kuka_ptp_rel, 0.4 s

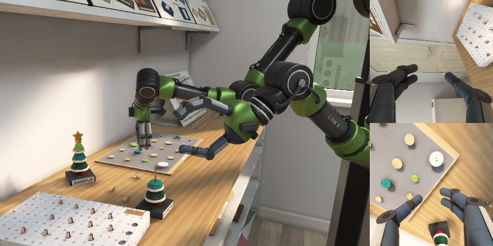R joints -16 30 74 -40 -96 -104, 653 -133 900, 0 0 -100, -38 92 0, 34, tips 0 -26 145, 12 25 146, -12 26 146. L joints 15 -16 144 0 -85 0, 507 337 1093, 96 26 -13, -13 -3 -99, 53, tips 0 35 145, 12 -35 146, -12 -35 146. Torso joints 641. Base. Camera 512 907 1265, -1 -96 -26, -100 0 4

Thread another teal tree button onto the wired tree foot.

R: PTP_REL {A1 8.17, A2 2.33, A3 -8.86, A4 0.79, A5 6.67, A6 2.46}
R: GRIP(34.0)
R: SET_thumb({thumb_x 0.0, thumb_y -0.4, thumb_z 1.0})
R: SET_index({index_x 0.0, index_y 1.3, index_z 0.1})
L: GRIP(53.3)
